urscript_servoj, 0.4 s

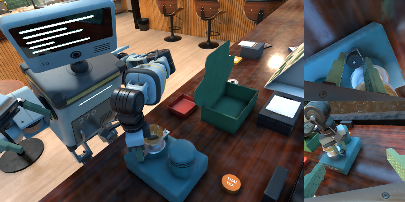R joints 74 84 14 138 -72 75 34, 344 -283 322, 77 49 -42, 51 -86 -7, 110. L joints 134 -4 -89 67 -72 97 -61, 494 -80 134, 0 0 -100, -74 68 -1, 31. Torso joints 425. Base. Camera 846 -325 650, -58 55 -60, 74 66 -12
servoj([1.2900, 1.4596, 0.2491, 2.4047, -1.2601, 1.3132, 0.5900]) # right
rq_move(0) # right
servoj([2.3335, -0.0669, -1.5566, 1.1636, -1.2642, 1.6869, -1.0608]) # left
rq_move(182) # left
set_torso([0.425])
set_base([0.000, 0.000, 0.0000])

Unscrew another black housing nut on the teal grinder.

servoj([2.3311, -0.0683, -1.5526, 1.1622, -1.2658, 1.6899, -1.1006]) # left
set_base([0.000, 0.000, -0.0001])
